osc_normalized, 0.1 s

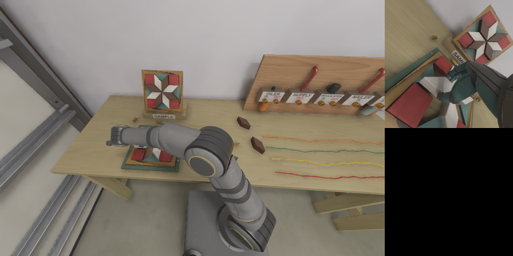R 366 424 927, 0 0 -100, 100 -1 0, 35, tips 13 15 104, 18 63 106, 3 63 105. Base. Camera 17 164 1459, 65 3 -76, 5 -100 0

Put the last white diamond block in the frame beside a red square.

[0.003, 0.000, -0.015, -0.006, -0.022, -0.007, 0.48, 0.000, 0.000, 0.000, 0.000, 0.000, 0.000, 0.000, 0.000, 0.000, 0.000, 0.000, 0.000]
